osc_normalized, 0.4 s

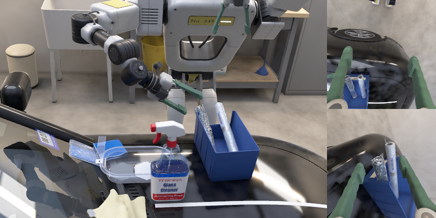R 625 -161 134, -7 85 -52, 22 52 83, 78. L 354 34 312, 0 0 -100, 0 100 0, 124. Camera 1847 -441 882, -84 12 -53, 11 99 6

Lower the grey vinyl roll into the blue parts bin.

[-0.071, -0.224, 0.225, 0.002, -0.004, 0.007, -0.27, 0.000, -0.001, 0.000, 0.000, 0.000, 0.000, -1.00]
